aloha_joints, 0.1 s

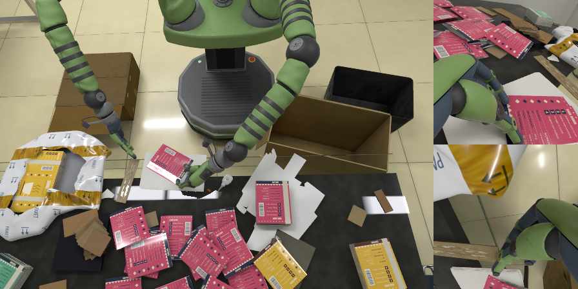R joints 57 49 34 107 -24 8 116, 667 -365 18, 73 64 -26, -14 -22 -96, 1, tips 17 30 146, 15 58 144, 6 33 81. L joints 5 83 35 60 -4 22 -14, 746 -166 16, -32 -63 -70, -90 43 2, 29, tips 15 -10 146, 15 -73 144, 6 -33 80. Torso joints 395. Camera 1098 14 1035, -42 -5 -91, 0 100 -5
[0.082, 1.448, 0.613, 1.040, -0.074, 0.383, -0.250, 0.24, 0.015, -0.010, 0.146, 0.015, -0.073, 0.144, 0.006, -0.033, 0.080, 0.988, 0.853, 0.593, 1.865, -0.412, 0.146, 2.022, 0.01, 0.017, 0.030, 0.146, 0.015, 0.058, 0.144, 0.006, 0.033, 0.081, 0.395]

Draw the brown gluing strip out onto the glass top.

[0.083, 1.356, 0.597, 1.137, -0.059, 0.353, -0.202, 0.31, 0.011, 0.000, 0.144, 0.015, -0.080, 0.144, 0.006, -0.034, 0.080, 1.048, 0.838, 0.619, 1.980, -0.414, 0.079, 1.994, 0.05, 0.016, 0.019, 0.145, 0.015, 0.062, 0.144, 0.006, 0.034, 0.082, 0.395]
